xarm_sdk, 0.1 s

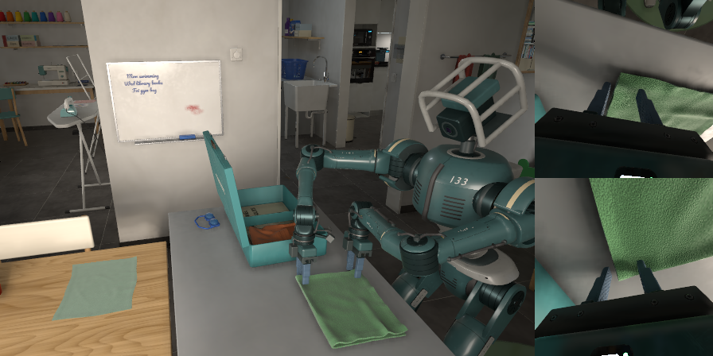R 477 -167 806, 6 10 -99, 20 97 11, 46. L 306 -124 803, 13 9 -99, 19 98 12, 46. Base. Camera 1034 718 1550, -41 -84 -36, -90 44 0
right.set_servo_cartesian([477.0, -166.6, 805.8, 173.9, 2.1, 168.5])
right.set_gripper_position(354)
left.set_servo_cartesian([305.8, -123.5, 802.9, 173.3, 6.4, 168.4])
left.set_gripper_position(356)
base.move(0.0, 0.0, 0.0)

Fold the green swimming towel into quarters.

right.set_servo_cartesian([477.0, -166.6, 803.8, 173.9, 2.1, 168.4])
left.set_servo_cartesian([305.8, -123.5, 800.4, 173.3, 6.4, 168.4])
base.move(0.1, -0.1, 0.0)
